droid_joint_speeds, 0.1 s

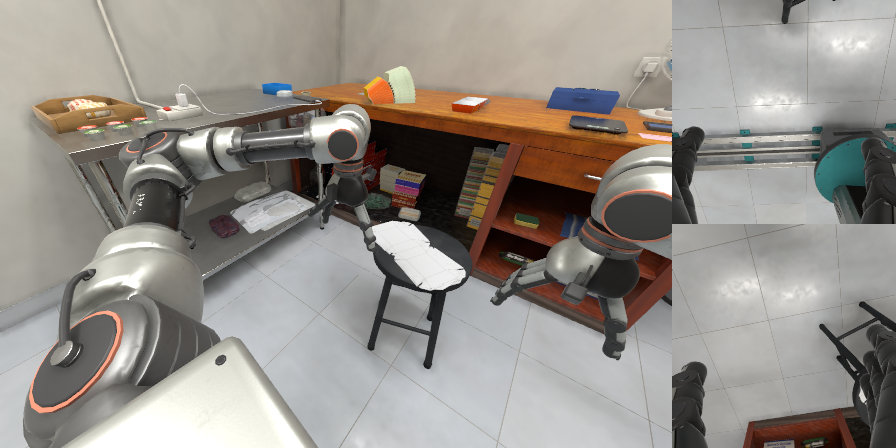R joints 100 13 -85 99 101 -96 -2, 544 12 731, 0 0 -100, 0 100 0, 126, tips 0 -75 145, 23 74 147, 0 74 147, -23 74 147. L joints 112 73 -97 124 104 -98 142, 477 407 730, 0 0 -100, 0 -100 0, 126, tips 0 76 145, 23 -103 129, 0 -74 147, -23 -103 129. Torso joints 342. Base. Camera 112 63 1091, 57 59 -56, 72 -69 0

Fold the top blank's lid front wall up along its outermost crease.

[0.02, 0.01, 0.01, 0.04, 0.01, 0.00, 0.04, 0.00, 0.000, 0.000, 0.000, 0.000, 0.000, 0.000, 0.000, 0.000, 0.000, 0.000, 0.000, 0.000, 0.02, 0.03, 0.01, 0.04, 0.01, -0.01, 0.01, 0.00, 0.000, 0.000, 0.000, 0.000, 0.000, 0.000, 0.000, 0.000, 0.000, 0.000, 0.000, 0.000, 0.000, -0.041, 0.238, -0.48]
